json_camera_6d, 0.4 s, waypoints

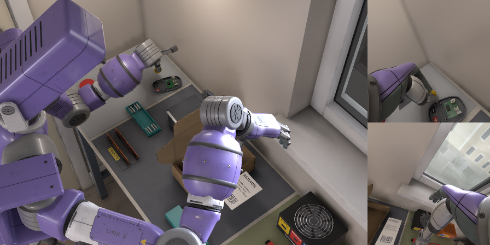R 178 52 1248, 4 59 80, 93 -31 18, 96, tips 15 -12 123, 21 106 124, 4 106 125, -13 107 122. L -93 -195 1818, 23 51 83, 39 73 -55, 0, tips 15 -35 124, 16 -54 125, 6 -44 64, -10 -42 57. Base. Camera 2200, -4 -59 -80
{"right": {"position": [0.178, 0.052, 1.248], "rotation": [-0.353, -0.743, 0.568, 0.935, -0.307, 0.180], "gripper": 0.096, "thumb": [0.015, -0.012, 0.123], "index": [0.021, 0.106, 0.124], "middle": [0.004, 0.106, 0.125], "ring": [-0.013, 0.107, 0.122]}, "left": {"position": [-0.093, -0.195, 1.818], "rotation": [0.891, -0.452, 0.034, 0.394, 0.735, -0.552], "gripper": 0.000, "thumb": [0.015, -0.035, 0.124], "index": [0.016, -0.054, 0.125], "middle": [0.006, -0.044, 0.064], "ring": [-0.010, -0.042, 0.057]}, "base": [0.000, 0.000, 0.000]}

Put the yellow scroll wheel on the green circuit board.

{"right": {"position": [0.178, 0.052, 1.249], "rotation": [-0.353, -0.744, 0.568, 0.935, -0.307, 0.180], "gripper": 0.096, "thumb": [0.015, -0.012, 0.123], "index": [0.021, 0.106, 0.124], "middle": [0.004, 0.106, 0.125], "ring": [-0.013, 0.107, 0.122]}, "left": {"position": [-0.040, -0.180, 1.814], "rotation": [0.917, -0.400, -0.012, 0.322, 0.756, -0.570], "gripper": 0.000, "thumb": [0.017, -0.050, 0.119], "index": [0.019, -0.040, 0.120], "middle": [0.006, -0.045, 0.063], "ring": [-0.010, -0.042, 0.056]}, "base": [0.000, 0.000, 0.000]}
